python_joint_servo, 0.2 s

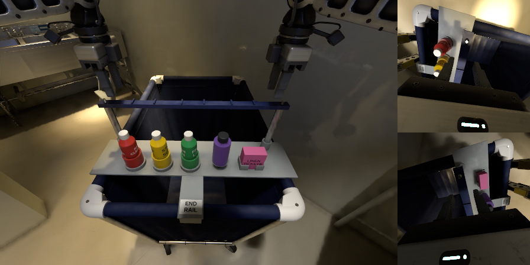R joints 110 33 -99 70 -75 97 -52, 537 -216 277, 0 0 -100, -100 2 0, 44. L joints 113 33 -107 66 -71 94 -61, 549 243 277, 0 0 -100, 100 -3 0, 44. Torso joints 456. Base. Head 0 42. Camera 124 0 486, 74 0 -67, 0 -100 0
right.servo_j([1.914, 0.581, -1.731, 1.218, -1.310, 1.699, -0.915])
right.gripper.move(0.044)
left.servo_j([1.973, 0.583, -1.864, 1.144, -1.242, 1.649, -1.072])
left.gripper.move(0.044)
torso.move(0.456)
base.move(0.000, 0.000, 0.000)
head.move(-0.001, 0.733)

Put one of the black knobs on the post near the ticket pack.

right.servo_j([1.914, 0.582, -1.731, 1.219, -1.311, 1.699, -0.916])
left.servo_j([1.973, 0.583, -1.864, 1.144, -1.242, 1.649, -1.071])
base.move(0.000, 0.000, -0.022)
